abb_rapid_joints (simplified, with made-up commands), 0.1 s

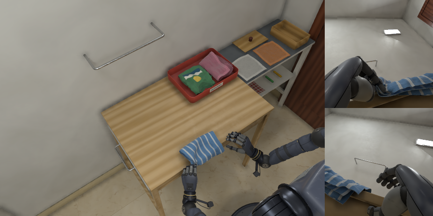R joints 29 19 -95 60 -112 -80 163, 487 -7 819, 81 58 -13, 16 0 99, 56, tips 15 11 124, 21 83 125, 4 83 125, -13 83 122, -28 85 109. L joints -1 19 -9 58 -12 76 39, 483 216 832, 76 -64 -9, -13 -1 -99, 0, tips 3 -54 117, 20 -35 116, 7 -46 63, -10 -43 56, -22 -42 51. Torso joints 748. Base. Camera 43 551 2099, 53 -24 -81, -51 -86 -8
T_ROB_R: MoveAbsJ [28.7,19.4,-94.9,59.9,-111.5,-80.0,162.5], v10, fine, tool0;
T_ROB_R: g_MoveTo 56.3;
T_ROB_R: Set_thumb [14.6,11.4,124.0];
T_ROB_R: Set_index [20.9,82.6,125.0];
T_ROB_R: Set_middle [3.8,82.8,125.2];
T_ROB_R: Set_ring [-12.8,83.3,122.0];
T_ROB_R: Set_little [-27.9,85.0,109.4];
T_ROB_L: MoveAbsJ [-0.8,18.9,-8.8,57.7,-12.0,75.6,39.0], v10, fine, tool0;
T_ROB_L: g_MoveTo 0.0;
T_ROB_L: Set_thumb [2.7,-53.6,116.5];
T_ROB_L: Set_index [19.9,-35.0,116.3];
T_ROB_L: Set_middle [6.6,-45.8,62.6];
T_ROB_L: Set_ring [-10.1,-42.8,55.8];
T_ROB_L: Set_little [-22.0,-41.9,50.9];
Set_torso [747.5];
Set_base [0.0,0.0,0.0];

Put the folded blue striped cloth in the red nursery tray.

T_ROB_R: MoveAbsJ [28.7,18.0,-95.3,57.6,-111.7,-79.9,163.8], v100, fine, tool0;
T_ROB_R: g_MoveTo 62.6;
T_ROB_R: Set_thumb [14.7,8.1,124.0];
T_ROB_R: Set_index [20.7,85.9,125.0];
T_ROB_R: Set_middle [3.8,86.1,125.2];
T_ROB_R: Set_ring [-12.8,86.6,122.0];
T_ROB_R: Set_little [-27.5,87.5,109.4];
T_ROB_L: Set_thumb [19.6,-77.9,102.5];
T_ROB_L: Set_index [23.7,-19.1,103.9];
T_ROB_L: Set_middle [6.6,-44.7,63.2];
T_ROB_L: Set_ring [-10.3,-43.0,55.4];
T_ROB_L: Set_little [-21.6,-41.9,50.9];
